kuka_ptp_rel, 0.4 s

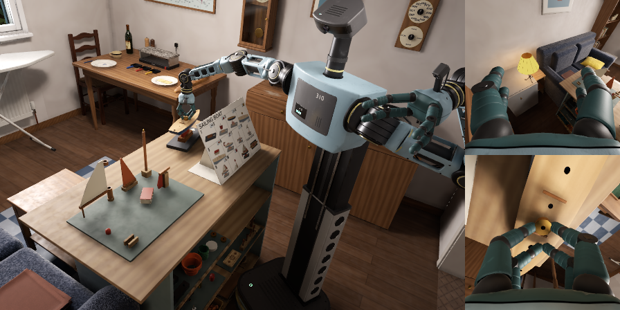R joints 18 85 -49 46 -71 65 161, 280 -724 140, 0 0 -100, 90 -45 0, 19, tips 18 -16 131, 19 19 131, -19 6 127, -19 -6 128. L joints 116 127 -51 134 -65 72 -79, 306 407 646, 94 -10 -33, -9 -100 2, 112, tips 19 66 131, 19 -66 131, -19 -66 131, -19 66 131. Torso joints 928. Base. Camera 900 751 924, -45 -71 -54, -87 49 8

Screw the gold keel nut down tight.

R: PTP_REL {A1 -0.10, A2 0.09, A3 -0.05, A4 0.14, A5 0.12, A6 -0.08, A7 0.24}
R: GRIP(0.0)
R: SET_thumb({thumb_x 0.4, thumb_y -2.2, thumb_z 1.0})
R: SET_index({index_x 0.0, index_y 3.4, index_z 1.5})
